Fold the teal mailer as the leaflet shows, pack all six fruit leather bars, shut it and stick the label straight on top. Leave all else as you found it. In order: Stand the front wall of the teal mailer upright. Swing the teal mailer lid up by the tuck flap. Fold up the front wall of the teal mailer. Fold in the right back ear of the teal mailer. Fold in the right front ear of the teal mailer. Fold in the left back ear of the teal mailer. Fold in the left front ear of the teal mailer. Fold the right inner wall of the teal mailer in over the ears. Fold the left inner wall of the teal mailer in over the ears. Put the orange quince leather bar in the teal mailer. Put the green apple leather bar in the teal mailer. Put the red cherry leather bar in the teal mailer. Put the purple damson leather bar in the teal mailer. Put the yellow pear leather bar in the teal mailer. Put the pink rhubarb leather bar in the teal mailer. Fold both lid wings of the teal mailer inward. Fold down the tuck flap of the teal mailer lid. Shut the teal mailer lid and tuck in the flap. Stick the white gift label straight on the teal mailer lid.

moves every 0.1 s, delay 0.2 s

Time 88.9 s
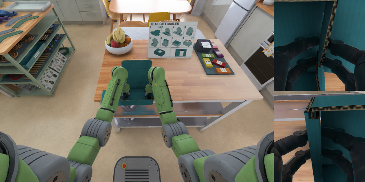C555 R525677364499599510400499499004t518487644i518508643m482508643r482488644e540632283 L475677365500599510400500499001t518510645i518493644m482492644r482509644e458621283 E500555

R498500499 L493456492500500499500t501510501i500488502m500488502r500511502
R497501501499500499500t500505498i500493497m500492497r500508497 L484469490499500495500t501505501i500494502
R497501502498500500500t500499500i500499500m500499500r500501500 L469489486498501490500t501507501i500491501m500491501r500509501
R497500501498500500500i500501500m500501500r500499500 L457504483497501486500t500505501m500494501
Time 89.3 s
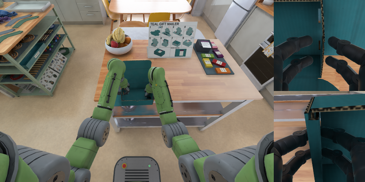C555 R525677364499599510400499499004t518487644i518508643m482508643r482488644e540632284 L473662363500599511400500499022t518520645i518482645m482482645r482518645e457616283 E500555

R497501500498500500500t500499500i500502500m500502500r500499500 L453510481498501484500t500506500i500493500m500493500r500507500
R497501501498500500500t500501500i500500499m500501500r500501500 L453510481498501483500i500495500m500495500
R498500501t500500499i500501500r500500499 L453511481498501484500t500505500i500494500m500494500r500506500
R498500501499500500500t500494500i500507501m500506501r500495500 L457513482498501485500t500504500
